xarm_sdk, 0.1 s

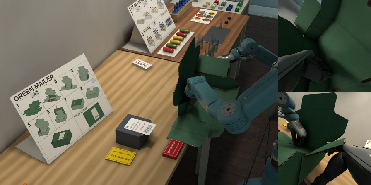R 403 -64 942, 17 37 -91, 94 22 26, 96, tips 15 -12 123, 24 105 125, 4 107 125. L 465 141 877, 18 7 -98, -33 94 1, 0, tips 18 -33 125, 18 -47 122, 5 -46 121. Base. Camera 69 1526 1912, 35 -76 -55, -91 -42 0
right.set_servo_cartesian([402.6, -63.6, 941.5, 164.0, -18.3, 108.4])
right.set_gripper_position(850)
right.move_thumb(15.0, -12.2, 123.0)
right.move_index(24.0, 104.9, 124.5)
right.move_middle(3.9, 106.6, 125.3)
left.set_servo_cartesian([465.1, 141.2, 876.8, 179.5, 11.3, -160.6])
left.set_gripper_position(0)
left.move_thumb(18.3, -33.4, 125.3)
left.move_index(17.6, -47.2, 121.8)
left.move_middle(5.2, -45.5, 121.3)
base.move(0.0, 0.0, 0.0)

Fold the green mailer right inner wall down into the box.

right.set_servo_cartesian([400.1, -74.8, 934.7, 166.4, -17.5, 110.4])
right.move_thumb(15.4, -11.5, 123.3)
right.move_index(32.0, 95.1, 126.9)
right.move_middle(4.6, 107.0, 125.2)
left.set_servo_cartesian([461.2, 132.5, 870.5, 180.1, 10.5, -161.0])
left.move_thumb(18.9, -66.3, 111.3)
left.move_index(20.0, -37.0, 116.9)
left.move_middle(5.2, -43.6, 120.3)
